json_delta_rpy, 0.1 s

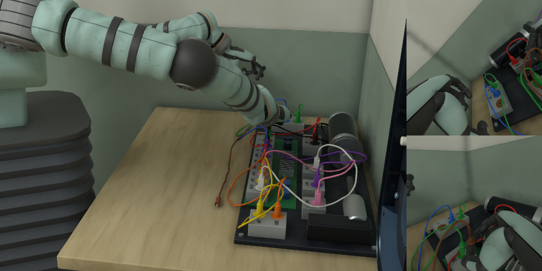R 615 -99 929, 4 75 -66, 100 -6 0, 3, tips 15 27 91, 15 47 92, 5 38 53. L 621 52 986, 17 -8 -98, -96 22 -19, 29, tips 13 -11 91, 13 -68 91, 5 -36 62. Base. Camera -18 -1310 1484, 32 86 -40, 94 -35 1

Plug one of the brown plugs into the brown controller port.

{"right": {"position": {"x": 0.1, "y": 0.1, "z": -0.5}, "grip": 0.00}}
